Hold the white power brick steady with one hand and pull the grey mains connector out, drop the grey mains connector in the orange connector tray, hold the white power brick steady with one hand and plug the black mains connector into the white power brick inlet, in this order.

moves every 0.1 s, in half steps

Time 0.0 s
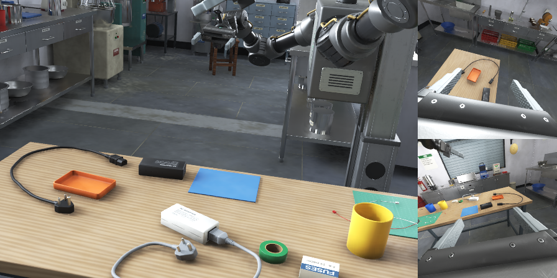C521 R504574658470519407405496530110e562595759 L494532525417554508512504599110e594512480

L500500500500500500464
L503514490500502500500
L505536475500506500500
L506554463500508500500e507584471
L505564457500510498500e532570480
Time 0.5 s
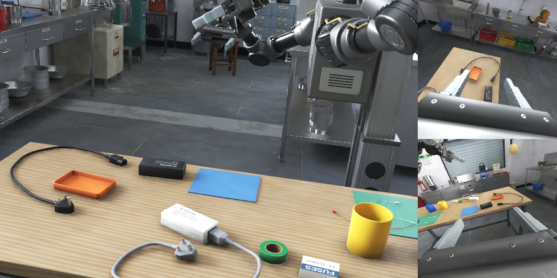C521 R504574658470519406405496530110e562595759 L495540520417554512517504598074e595524475

L507570455502512498500e551562488
L511576453502512498500
L512582448500512498500
L512586446500512498500
L510588445502514498500
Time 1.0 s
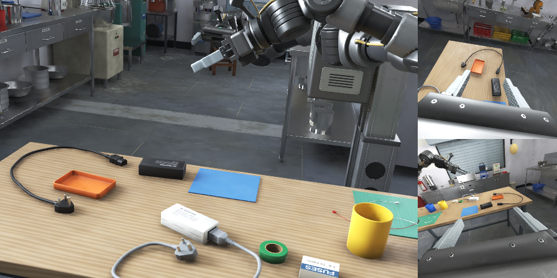C521 R504574658470519406405496530110e562595759 L497562506420555523529503596074e610537474

L510586445502514498500
L510584445500512498500
L512584446500512498500
L512584446500512500500e510526501
L510584445500512500500
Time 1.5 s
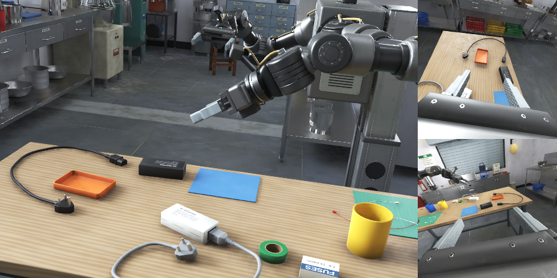C521 R504574658470519406405496530110e562595759 L500585491424556533541502591074e616543475

L510584447500514498500
L510584447500514498500
L510582447500512498500
L510582447500512498500
L510582447500512498500
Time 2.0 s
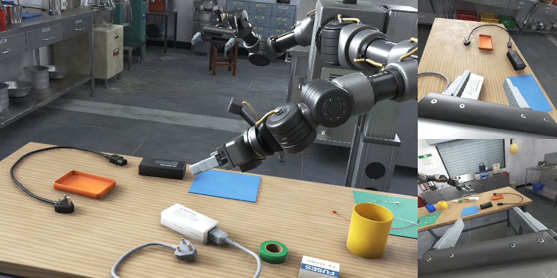C521 R504574658470519407405496530110e562595759 L503607477429557543552501585074e610547474

L510584445500514498500
L510578449500512498500e451526489
L510564459500510498500
L507544471500506500500
L504522485
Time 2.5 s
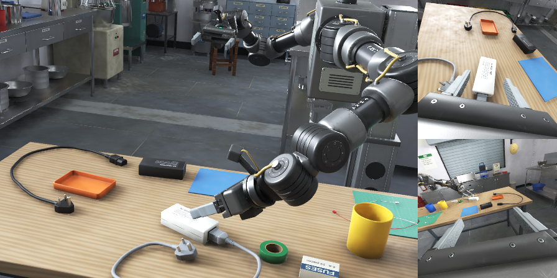C521 R504574658470519407405496530110e562595759 L505623466434557549560500580074e598552472

hold
L500500500
hold
hold
L492518505
L489536511
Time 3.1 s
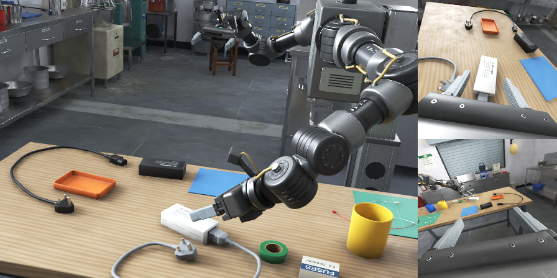C521 R504574658470519406405496530110e562595759 L504626466434557549560500580074e597553472

L483544514
L481542512
L481536514
L483528514
L491516509
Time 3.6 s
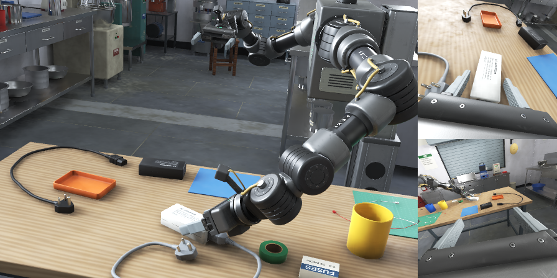C521 R504574658470519407405496530110e562595759 L499636469434557549560500580074e591558472

L498506502
L500500500
L500500500500500500460
L500500500500500500460
L500500500500500500460
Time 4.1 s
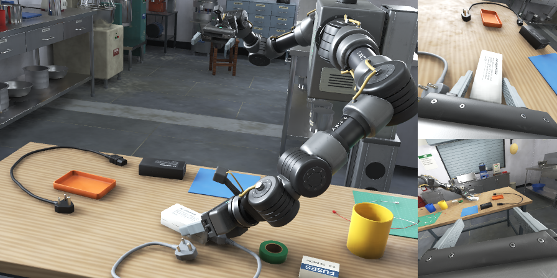C521 R504574658470519406405496530110e562595759 L499637470434557549560500580057e590558472

L500498500500500500460
L500498500500500500490
L500498500500500500490
L500498502500500500490
hold
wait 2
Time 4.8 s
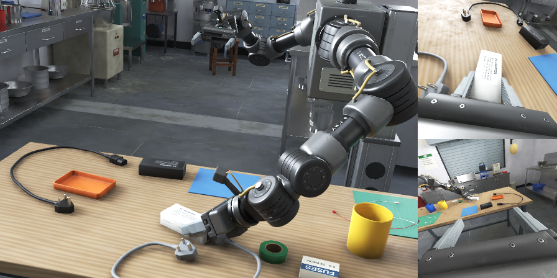C521 R504574658470519407405496530110e562595759 L499637470434557549560500580055e590558472

hold
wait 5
R499508472502494500475 L502470500
R497518440504486498500 L502438502
R495524414504480498500 L501414508500502500500e534468500
R493528402504478498500 L502402518500504500500e536466500
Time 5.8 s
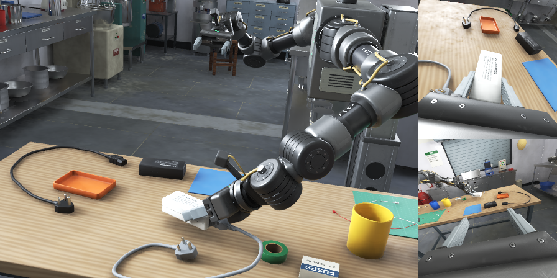C521 R503577647479521405402497521085e554596751 L499626470434557549560500580055e595554471

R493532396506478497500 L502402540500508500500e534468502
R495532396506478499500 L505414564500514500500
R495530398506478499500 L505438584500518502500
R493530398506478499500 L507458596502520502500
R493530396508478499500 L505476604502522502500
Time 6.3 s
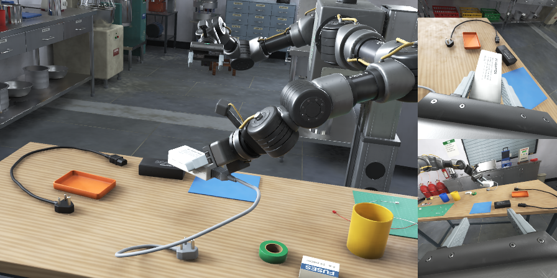C521 R501585618500526403400498499085e538594728 L500607488441558556569500572055e601547472

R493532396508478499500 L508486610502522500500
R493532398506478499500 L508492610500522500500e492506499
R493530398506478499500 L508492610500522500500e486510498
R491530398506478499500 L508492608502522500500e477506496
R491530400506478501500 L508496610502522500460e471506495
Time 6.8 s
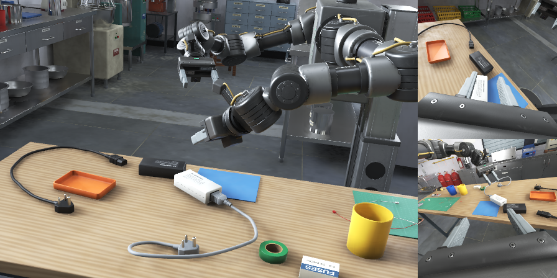C521 R499594590521531407403500477085e526583700 L502604517454558567582500557045e598547472

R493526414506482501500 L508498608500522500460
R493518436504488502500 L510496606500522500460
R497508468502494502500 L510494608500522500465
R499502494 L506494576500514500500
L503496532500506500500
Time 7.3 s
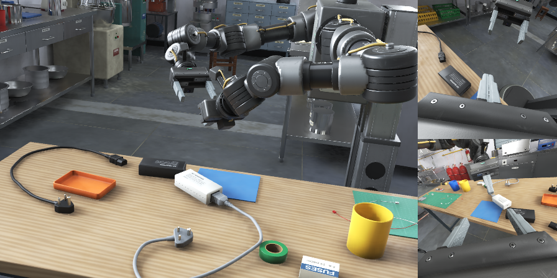C521 R498598576531534411406500467085e523573681 L504604544467558575591500541000e587549471

hold
hold
L504512477500494500540
L503524455500488500540
L505536435500482500540
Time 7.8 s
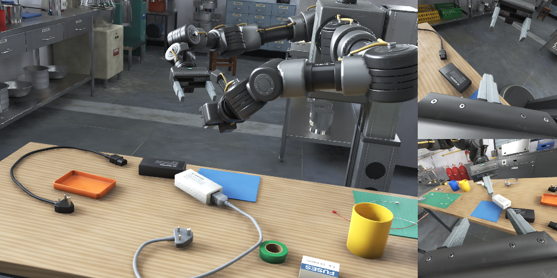C521 R498598576531534411405500467085e523573681 L505606540464558573590500544004e590548471

L508542423500478500540
L509546415500478500540
L509546413500478502540e538502502
L507546417500476500526e534506500
L507544421500478500500e524506501
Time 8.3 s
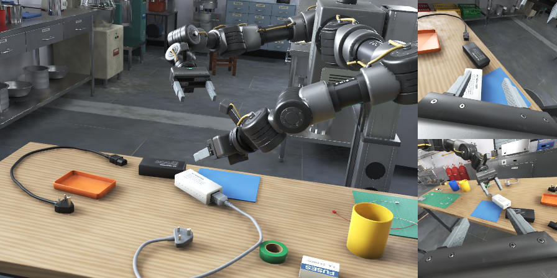C521 R498598576530534411405500467085e523573681 L507618518450557565579500561074e600548472

L507536433500482500500
L506528449500486500500
L503516474
hold
hold
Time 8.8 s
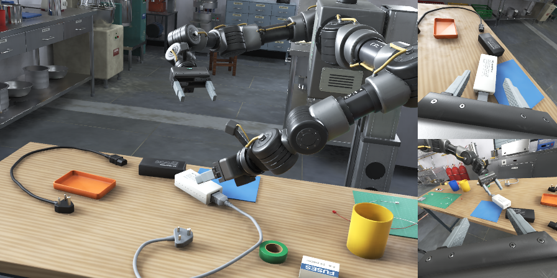C521 R498598576530534411405500467085e523573681 L508625506444557560573499569074e602548472

hold
L493516507
L485532514
L482540518
L482538518
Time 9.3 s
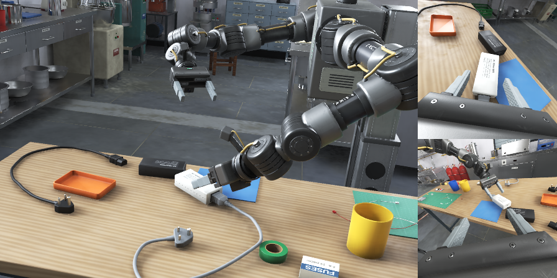C521 R498598576531534411405500467085e523573681 L505630509444557560573499569074e597550472

L482534520
L486526518
L493516511
hold
L500500500
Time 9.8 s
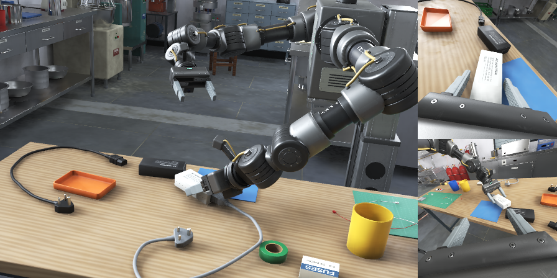C521 R498598576531534411405500467085e523573681 L502636512444557560573500569074e590552471

L500498500500498500460
L500498500500498500460
L500500500500500500460
L500500500500500500460
L500500500498500500490
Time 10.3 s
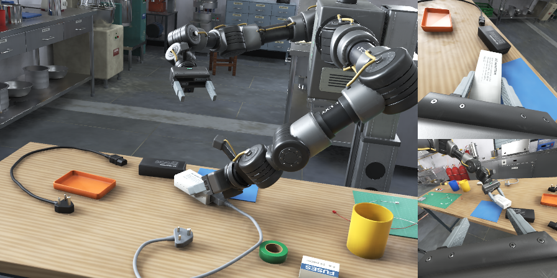C521 R498598576531534411405500467085e523573681 L502636512443557559572499569055e590552471

L500500500498500500490
L500500500500500500490
hold
hold
hold
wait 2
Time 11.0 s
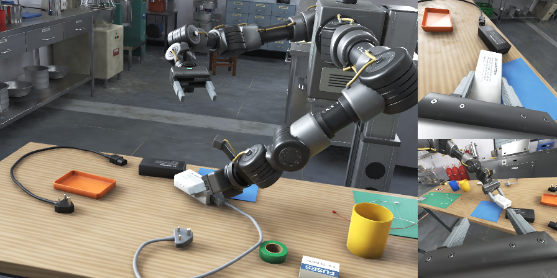C521 R498598576531534411405500467085e523573681 L502636512443557559572499569055e590552471

hold
hold
L500502500
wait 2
R500500498 L500470500e524500499
L500438502
R502498498 L501408512500504502500
L503396526500508502500
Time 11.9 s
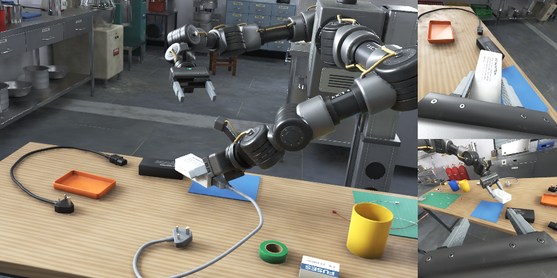C521 R498598575531534411405500467085e523573681 L502625513444557560573500569055e597550472

L503400550500514502500
L504416574500522500500e500494500
L504440594502528500500
L506460606502530502500
L508476614502532500500
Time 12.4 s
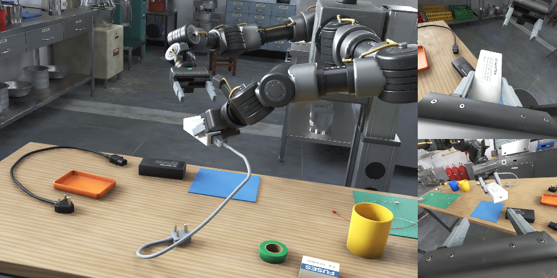C521 R498598575531534411405500467085e523573681 L504606536459557571586500550055e595548471

L508482610500532500500
L508488596500528502500
L506490572500522502500
L504494538502512500500
L503496512
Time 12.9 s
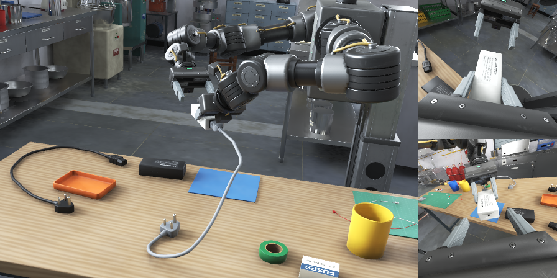C521 R498598576531534411405500467085e523573681 L505604554473557577594500533055e580549472

hold
hold
hold
hold
hold
R500498502 L500496502
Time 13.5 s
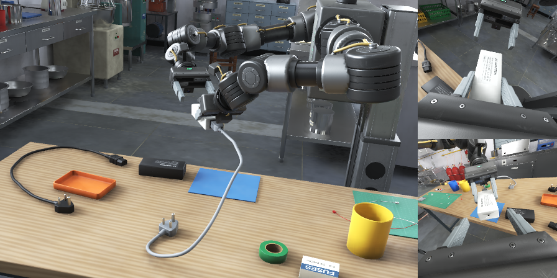C521 R498598576531534411405500467085e523573681 L506604554473557578594500533055e580549472

hold
L500498502
R502500502
hold
R505504489502498498500
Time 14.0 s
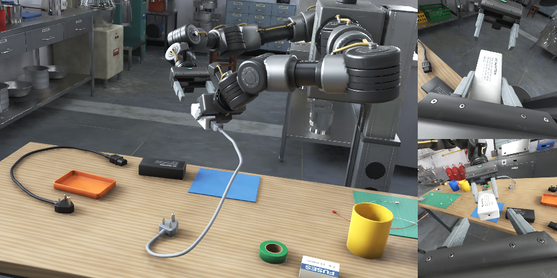C521 R498598576531534411405500467085e523573681 L505604555473557578594500533055e580549472

R508512467504498496500
R514518448506498495500
R518522444
R519518450502500500500
R518516458e506498467
